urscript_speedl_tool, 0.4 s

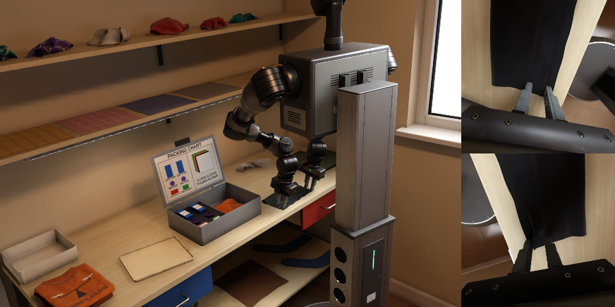R 314 945 1909, -15 98 15, -68 -21 70, 24. L 161 946 1760, -15 98 15, 68 21 -70, 24. Base. Camera 1746, -3 36 93, 100 7 0

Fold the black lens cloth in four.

speedl(in_tool([0.002, -0.018, -0.007, 0.00, 0.00, 0.00]), a=5) # right
rq_move(163) # right
speedl(in_tool([0.000, 0.017, -0.007, 0.00, 0.00, 0.00]), a=5) # left
rq_move(163) # left
set_base([0.000, 0.000, 0.000])
